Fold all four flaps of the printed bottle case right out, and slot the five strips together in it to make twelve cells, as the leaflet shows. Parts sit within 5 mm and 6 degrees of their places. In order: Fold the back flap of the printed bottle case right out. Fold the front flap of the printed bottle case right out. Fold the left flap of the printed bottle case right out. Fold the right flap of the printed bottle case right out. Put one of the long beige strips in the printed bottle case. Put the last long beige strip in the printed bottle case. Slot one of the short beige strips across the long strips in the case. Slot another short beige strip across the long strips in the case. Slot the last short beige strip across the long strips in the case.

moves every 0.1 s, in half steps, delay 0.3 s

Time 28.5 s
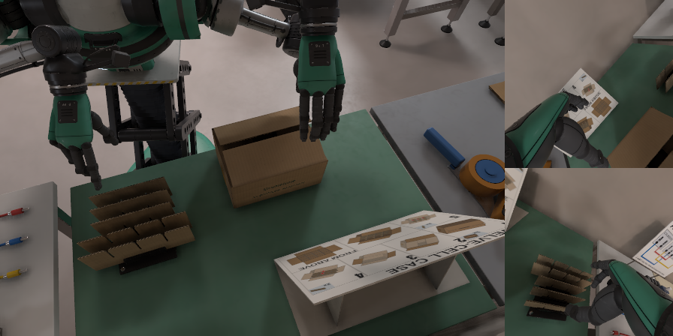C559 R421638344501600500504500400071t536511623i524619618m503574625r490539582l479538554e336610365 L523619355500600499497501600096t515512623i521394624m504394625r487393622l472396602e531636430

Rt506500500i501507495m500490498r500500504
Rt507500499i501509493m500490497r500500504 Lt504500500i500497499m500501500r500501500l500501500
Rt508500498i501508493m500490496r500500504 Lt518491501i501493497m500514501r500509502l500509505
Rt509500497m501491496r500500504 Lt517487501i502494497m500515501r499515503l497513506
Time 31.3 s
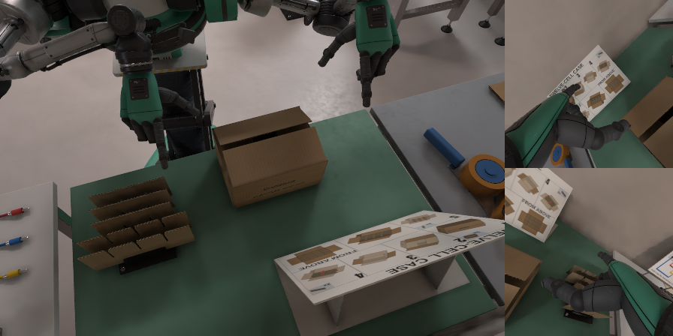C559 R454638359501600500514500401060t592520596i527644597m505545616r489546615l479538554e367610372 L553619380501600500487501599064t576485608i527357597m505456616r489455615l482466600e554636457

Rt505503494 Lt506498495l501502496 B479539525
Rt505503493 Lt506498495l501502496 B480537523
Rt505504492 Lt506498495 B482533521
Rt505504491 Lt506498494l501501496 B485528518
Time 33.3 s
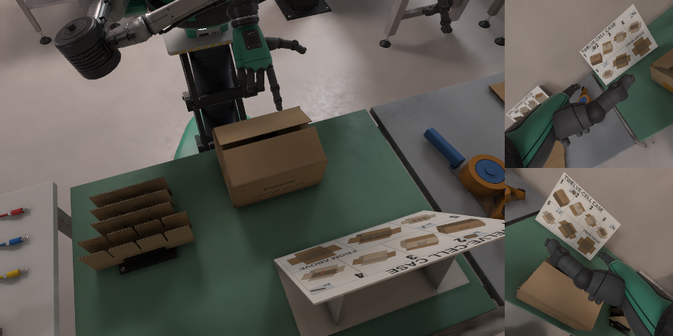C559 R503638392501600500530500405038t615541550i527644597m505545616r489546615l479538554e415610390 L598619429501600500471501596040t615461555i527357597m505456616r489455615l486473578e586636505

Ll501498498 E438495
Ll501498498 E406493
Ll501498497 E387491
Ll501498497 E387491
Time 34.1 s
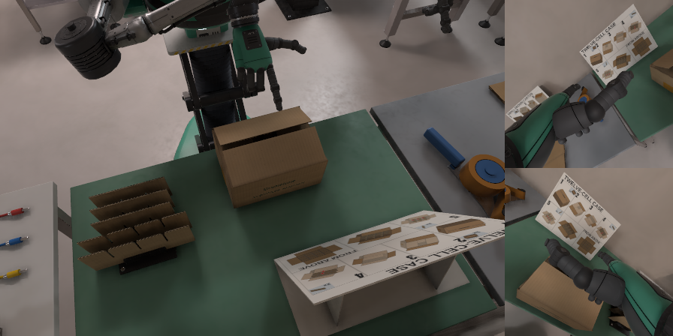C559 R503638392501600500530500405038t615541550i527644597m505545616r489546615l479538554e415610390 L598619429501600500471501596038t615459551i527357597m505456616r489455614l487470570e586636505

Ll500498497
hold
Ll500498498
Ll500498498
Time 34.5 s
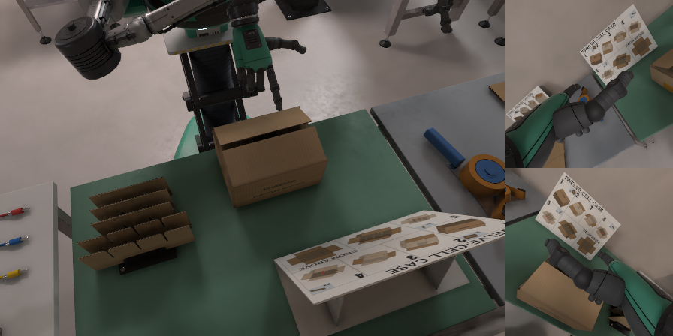C559 R503638392501600500530500405038t615541550i527644597m505545616r489546615l479538554e415610390 L598619429501600500471501596038t615459551i527357597m505456616r489455615l487469566e586636505

R498502500504496501500 L497502497500502500500l500498498
R486520497529478500500e457504499 L485518484496516501500l500498498e496510509
R475536494555460500500e431526499 L473538472493530503500l500498498e490524508
R467536493566454490500 L466546466491536502500l500498498e488536499
R467528493564456479500 L465548464491538502500l499498498
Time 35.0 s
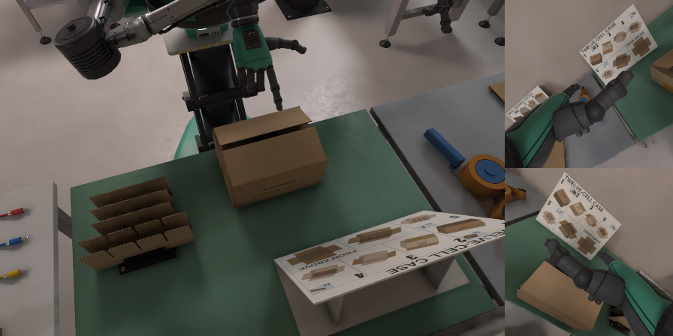C559 R503638392500600501531501405038t615541550i527644597m505545616r489546615l479538554e415611390 L598619429501600500471501596038t615459551i527357597m505456616r489455615l486466562e586636505

R466520495560464468500e433584518 L467548464491538504500l499498498
R468510495556476461500 L469546465491538504500l499498498
R468506497554488457500 L469548465491538504500l499498498
R470500496554498457500 L467548464491538502500l499498498
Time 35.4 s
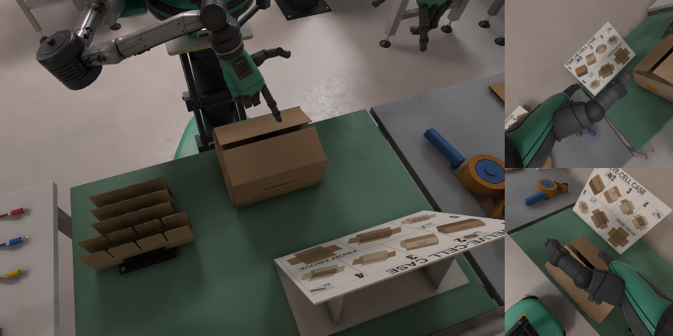C559 R497645393500591542559534427038t615541550i527644597m505545616r489546615l479538554e400620391 L591628422499600494495506600038t615459551i527357597m505456616r489455614l485464559e583642505

R472492496558508459500 L467546464489536502500l499498498
R474484496561516464500 L469546465489536504500
R477476495566522467500 L469548465491538504500
R479470493571524473500 L469546465491538504500
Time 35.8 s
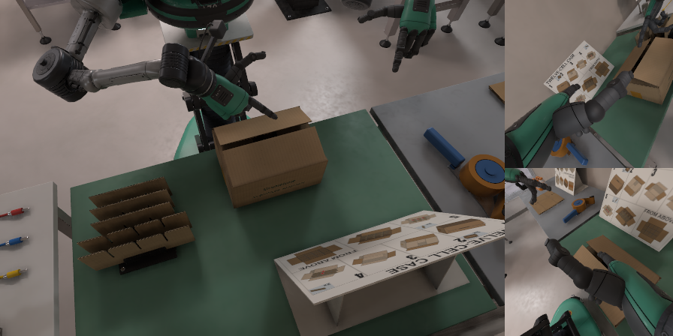C559 R491645393518565574578537449038t615541550i527644597m505545616r489546615l479538554e388635397 L584638414494599489523512597038t615459551i527357597m505456616r489455614l484462556e580649502

R481464492580526479500 L469546465491538502500
R484456488587526484500 L469546465489536502500
R485450482592522489500 L467548464489536504500
R486444479598518493500 L468550467491534504500
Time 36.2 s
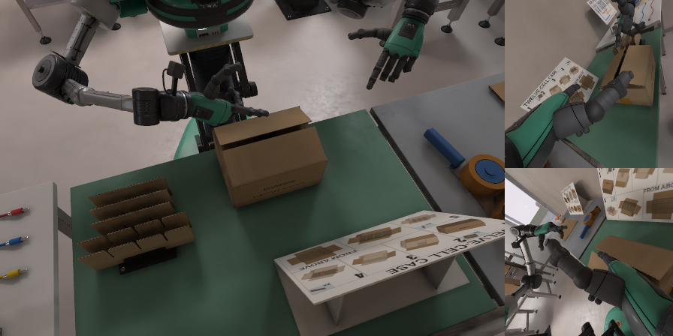C559 R487638392540518590580540456038t615541550i527644597m505545616r489546615l479538554e379645405 L577648406488598485548519586038t615459551i527357597m505456616r489455614l483460555e578653498

R489434473603514496500e477508522 L473564476496522501500
R492426470607508499500e478498518 L474578486498508500500
R495424468609504499500e479494512 L475580493
R495426468608500501500e477488509 L477572493
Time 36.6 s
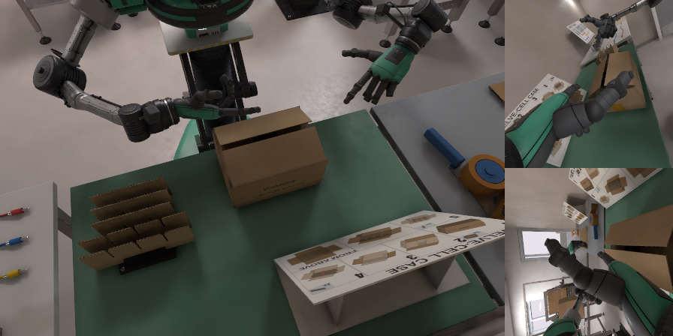C559 R484626388554457573579557475038t615541550i527644597m505545616r489546615l479538554e373651412 L570659398482597482568526568038t615459551i527357597m505456616r489455614l483460555e575657491

R497434469608496503500e478482507 L479564493
R499440467608496503500e476474505 L485548495
R501452469606498503500e474472505 L490528498
R500464473602498502500e475468503
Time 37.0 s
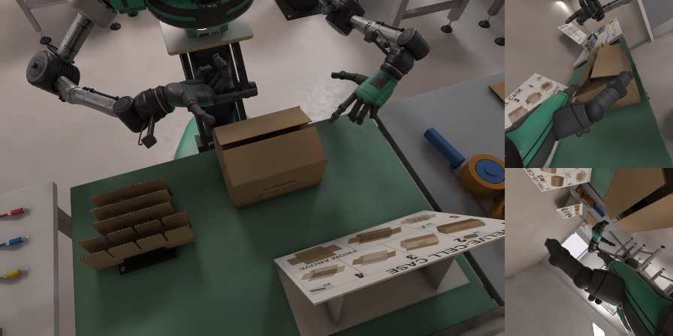C559 R482611380555421527579560514038t615541550i527644597m505545616r489546615l479538554e368650415 L565674396481597482571526565038t615459551i527357597m505456616r489455614l483460555e571663492

R497478475598502501500
R493492474595506504500
R489506475591512505500
R481520473587518507500
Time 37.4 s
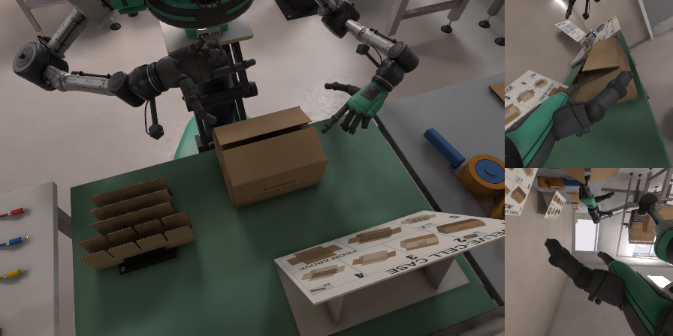C559 R482599370557426465577533555038t615541550i527644597m505545616r489546615l479538554e363643416 L563682395481597482571526566038t615459551i527357597m505456616r489455614l483460555e568665493

R473538472582522508500
R466550468577526511500e482466508
R458564468573530514500e481470510
R449576471570530517500e483468511
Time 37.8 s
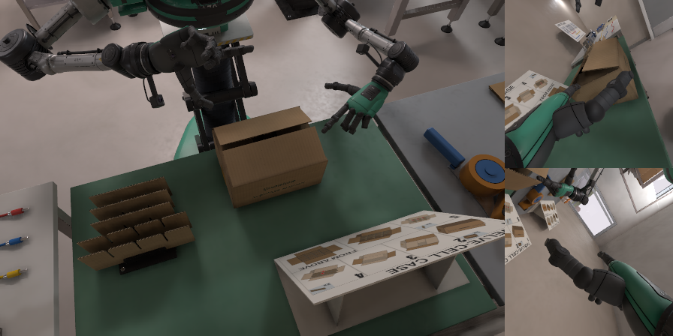C559 R479601362554474420581490558038t615541550i527644597m505545616r489546615l479538554e357635417 L563682395481597482571526566038t615459551i527357597m505456616r489455614l483460555e568665493

R442588473569528521500
R439594479569526523500
R437596486567520523500
R440598495567514521500
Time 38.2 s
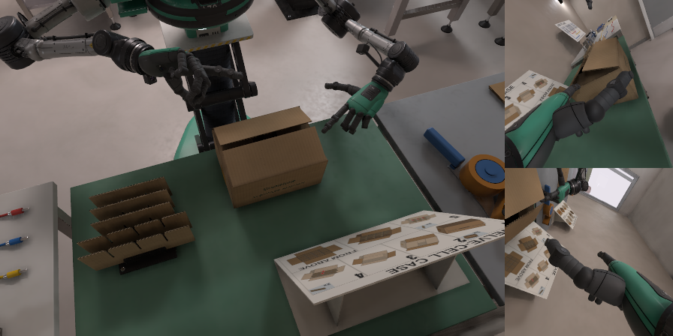C559 R470617355536526410592473529038t615541550i527644597m505545616r489546615l479538554e353628419 L563682395481597482571526566038t615459551i527357597m505456616r489455614l483460555e568665493

R444594502568506517500
R449588509569500511500
R456574515567494500500
R464558517566490490500
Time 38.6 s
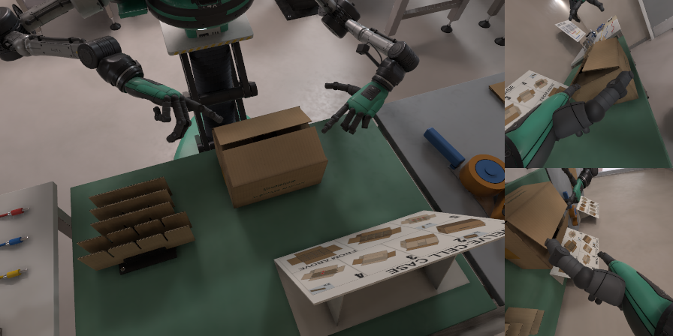C559 R456639352516571431598481503038t615541550i527644597m505545616r489546615l479538554e351624421 L563682395481597482571526566038t615459551i527357597m505456616r489455614l483460555e568665493

R470540514562490479500
R479532510553492473500
R496550507533494481500
R515572507
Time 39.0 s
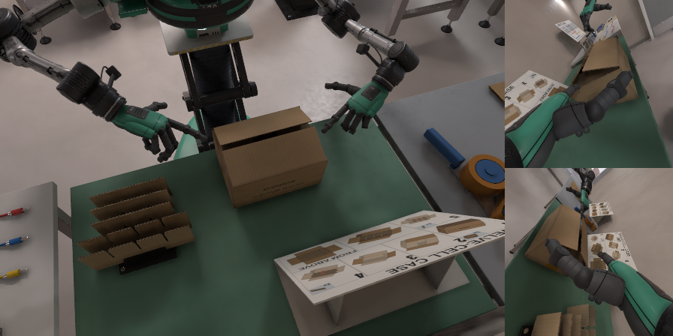C559 R447656357517595473598482499038t615541550i527644597m505545616r489546615l479538554e351625421 L563682395481597482571526566038t615459551i527357597m505456616r489455614l483460555e568665493

R525580509
R526574512
R521562509
R515548505
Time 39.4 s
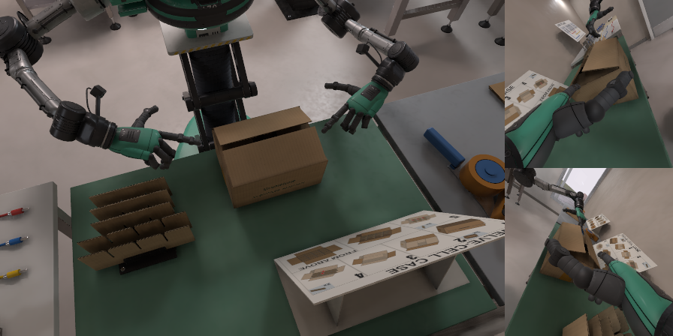C559 R446667359531595499595469497038t615541550i527644597m505545616r489546615l479538554e353631420 L563682395481597482571526566038t615459551i527357597m505456616r489455614l483460555e568665493

R509528504
hold
hold
hold
